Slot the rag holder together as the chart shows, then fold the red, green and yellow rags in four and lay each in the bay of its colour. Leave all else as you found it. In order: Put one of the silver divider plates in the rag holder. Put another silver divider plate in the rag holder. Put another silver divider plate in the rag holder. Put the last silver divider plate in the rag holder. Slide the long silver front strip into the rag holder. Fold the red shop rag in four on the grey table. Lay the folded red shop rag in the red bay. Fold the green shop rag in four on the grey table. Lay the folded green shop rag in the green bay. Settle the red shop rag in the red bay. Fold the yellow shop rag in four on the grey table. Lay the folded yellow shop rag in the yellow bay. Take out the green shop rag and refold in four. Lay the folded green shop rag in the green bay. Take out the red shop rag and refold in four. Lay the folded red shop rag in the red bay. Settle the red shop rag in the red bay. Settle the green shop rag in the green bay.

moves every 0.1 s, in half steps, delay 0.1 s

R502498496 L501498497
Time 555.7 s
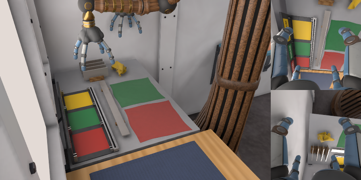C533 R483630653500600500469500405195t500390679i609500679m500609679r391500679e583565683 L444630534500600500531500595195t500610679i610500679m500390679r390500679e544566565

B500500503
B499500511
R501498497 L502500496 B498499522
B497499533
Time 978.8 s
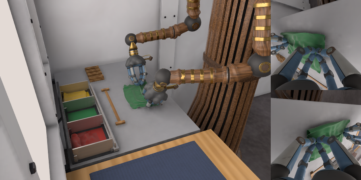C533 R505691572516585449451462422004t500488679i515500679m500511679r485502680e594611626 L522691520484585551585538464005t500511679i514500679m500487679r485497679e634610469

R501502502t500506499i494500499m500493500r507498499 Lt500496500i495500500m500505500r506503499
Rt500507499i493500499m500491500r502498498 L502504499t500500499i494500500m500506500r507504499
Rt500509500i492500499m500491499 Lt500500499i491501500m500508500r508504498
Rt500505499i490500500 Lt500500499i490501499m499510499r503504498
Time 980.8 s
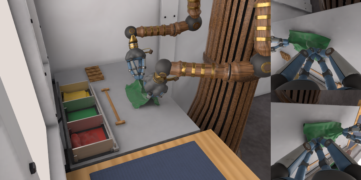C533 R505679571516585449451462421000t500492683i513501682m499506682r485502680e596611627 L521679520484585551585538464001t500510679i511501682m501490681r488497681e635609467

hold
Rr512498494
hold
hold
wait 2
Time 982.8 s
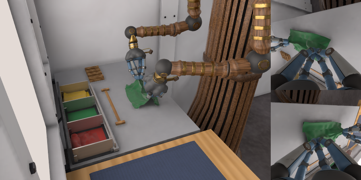C533 R505679571516585449451462422000t500492683i513501682m499506682r485502680e596611627 L521679520484585551585538464001t500510679i511501682m501490681r488497681e637612482

Le499502523
hold
Le496502519
Le497502524
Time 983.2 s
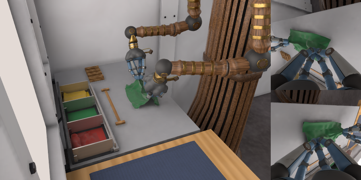C533 R505679571517585449451462421000t500492683i513501682m499506682r485502680e596611627 L521679520484585551585538464001t500510679i511501682m501490681r488497681e637612486

Le497502521
Le498502518
hold
Le497502517
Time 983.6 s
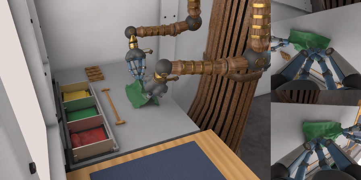C533 R505679571517585449451462422000t500492683i513501682m499506682r485502680e596611627 L521679520484585551585538464001t500510679i511501682m501490681r488497681e636612490

Le496502522
hold
R503492501 L500492500e496500512
R502482496501500502500 L501482497497500499500e495502511
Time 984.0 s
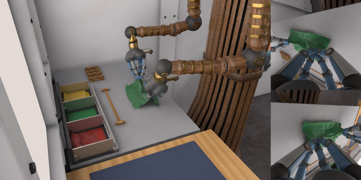C533 R505678571516585449451462422000t500492683i513501682m499506682r485502680e596611627 L521679520484585551585538464001t500510679i511501682m501490681r488497681e636612493

R502462492507500503500 L499460496493500497500
R501436484509500503500 L499436496491500497500
R505422479511506502500i483499491m501486493r513498493 L493422490486506497500i484499491m499514492r513503492
R514422474511514502500t500514493i481499490m501484492r515498492 L485424486484514499500t500492496i482499490m499516491r515503492
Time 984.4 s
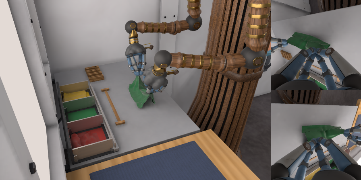C533 R505666569513588454450466420000t500492683i513501682m499506682r485502680e596611627 L520667518486588545585534460001t500510679i511501682m501490681r488498681e634613494

R520440472510522500500t500516492i479499488m501482490r517498491 L477440484483522500500t500491495i480499489m499518490r517502490
R526466475507528500500t500517491i478499487m501480489r518498490 L470464484484528501500t500489494i479499487m499520488r519502489
R529484478503532501500t500518490i476499485m501478487r520498488 L468482485485532503500t500488493i477499486m499521487r520502488
R531488479502534499500t500520489i474499484m501476486r522498487 L468488485486534505500t500487492i475499484m499523485r522502486
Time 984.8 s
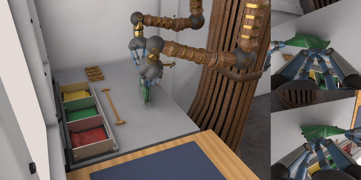C533 R510658563504591458435470430000t500492683i512500682m499506682r485502680e603609630 L515658515493593536575529441000t500510679i511501682m501490681r489498680e622614495

R531488479502534499500 L469488483486534505500i475499485m499523486
R531488479500532500500e538484520 L469488483486534505500
R530488477502532499500r520500488 L470488484485534506500
R530488477502534499500 L468488485485534506500t500488493
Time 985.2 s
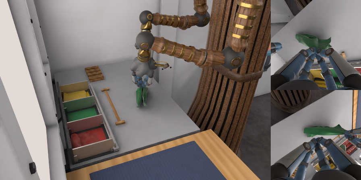C533 R516655559494592460419472448000t500492683i512500682m499506682r487500679e611606634 L508656511498596528556524421000t500509679i511501682m501491681r489498680e610613496

R529490478502534499500t500506497i493500496m501496499r503500499 L469490487485532506500
R527494476502532496500t500503496m501499497 L473494492485532506500
R525498473501532494500 L477496499484532509500
R523500470499532491500t500505495i489499495m501495494r506500497 L479500505485532510500
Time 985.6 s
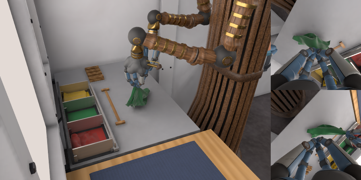C533 R521654553487592464408475470000t500491681i513501682m499508682r485500680e617604633 L501654508499599517533517407000t500509679i511501682m501491681r489498680e603612497

R520502469498530489500i490499495 L481504508485532510500
R519502468499530488500t500506497i489499495m501493496r507500497 L481504511485530510500
R519504468499530488500i488499494m501492495r507500496 L482504512486530512500
R520504469497530488500i489500494 L483504511486532512500
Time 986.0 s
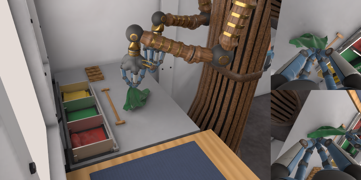C533 R525655547487593467402484493000t500492680i512501682m499509681r486500680e618604629 L496656510494600507509508401000t500509679i511501682m501491681r489498680e601612499

R520504469497530488500t500505497i490500495m500493496r506500497 L483504511485532510500
R520504469499530488500 L483504511483530511500
R519504468499530488500i490500495m500492496 L483506511486530512500
R519504468497530488500t500505497 L483506511486532512500
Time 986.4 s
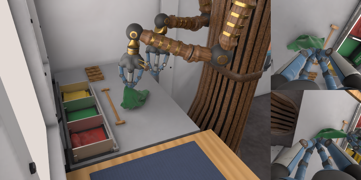C533 R529656540488594469402493517000t500492680i512501682m499509680r486500680e619605625 L492657512487599498484497401000t500509679i511501682m501491681r489498680e601612500

R519506468497530488500 L481506511486532512500r521502487
R519506470497530488500 L482506512486532512500
R514504478499524491500r506499497 L488506511490524510500
Rt500504497i491500495m500493496 L496502505
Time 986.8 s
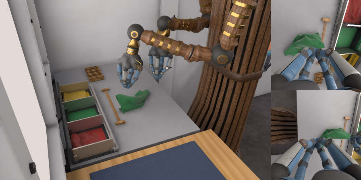C533 R532657534489595470407501538000t500492680i512501682m499509680r486500680e619605621 L487659514479598493463485408000t500509678i511501682m501491681r491500679e602612500

L501498502498502501500
L503498501i476499484
R503500501i491501495
hold
Rm499494496
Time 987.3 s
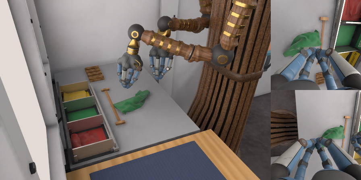C533 R533657533489595470408502538000t500491680i512501681m499509680r486499680e619605621 L487659514479597492463485409000t500509679i511501682m501490681r490499680e602612500

R504498499 Lt500494496i485500491m498514492r512500493
Lt500498498i491500494m498508495r506500496
R503500501t500504497i492501495 Lt500498498i491501494m497507495
Lm498507495r506500496
Li491500495
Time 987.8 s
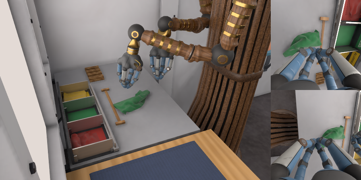C533 R533657533489595470408502538000t500491679i512501681m499509680r486499680e619605621 L487659514479597492463485409001t500511678i512501681m501490680r489499680e602612500

Ri493501496m500494497r505499497 Lt500498498r506500497
R499500506500496500500t500495500i501501499m500503499r497499499 L503500498501496502500t500506500i501500497m499498498r497501499
R495502511501490502500t500482501i518501500m500522501r483500500 L507502493501488502500t500514499i518500499m499480500r481501500
R490504517505480504500t500469500i531502502m500529501r474500501 L510502486504480502500t500525502i528499500m499473501r470500502
R485506525509472506500t500475499i527501499m500529500r476501500 L514504481506472501500t500524500i527499500m499472500r474500500
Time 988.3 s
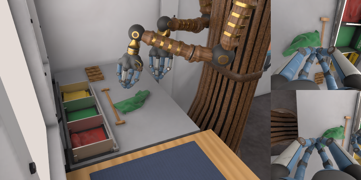C533 R532658535490595470406501533018t500480680i520502680m499518679r479498679e618606622 L488659513478597492468485406019t500520678i519501679m500481679r480500679e603612500

R481508530510468508500t500484499i516500499m501517499 L516506477507468500500t500517501
R481508532510468508500t500495499i505499498 L516506477508466502500t500507500i507500499m500492499
R483508531510466508500r498500500 L516504477507466503500r498500500
R481508530508466509500 L516504477506466501500
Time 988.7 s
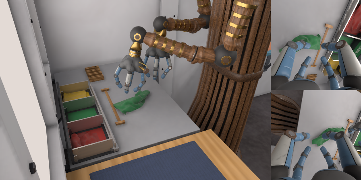C533 R527660542491596474401494509061t500459678i541502679m499540679r459499679e614607624 L491661509479598492493491401062t500541679i540500679m499459679r459500679e607613499

R481508530510466508500t500501500r501501500 L516506477506466501500
R481508532510468508500i499499500 L516506477507466500500t500499500i499500500m500501500r501500500
R481508532510468508500 L516506477508466502500
R480508531510466508500m501499500 L515504475507466503500
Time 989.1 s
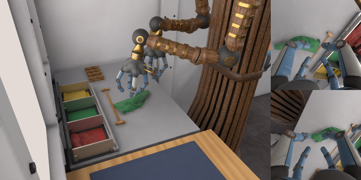C533 R523662549492597479402488483061t500460678i541501679m499541679r460500679e611608626 L494662503481598492519496402061t500540679i540500679m500460679r459500679e610613498

R481508530510466508500 L515506475506466501500
R483510531510468508500 L516506477507466500500
R483510531510468508500 L516506477507466500500
R483508531510466508500 L516504477507466503500
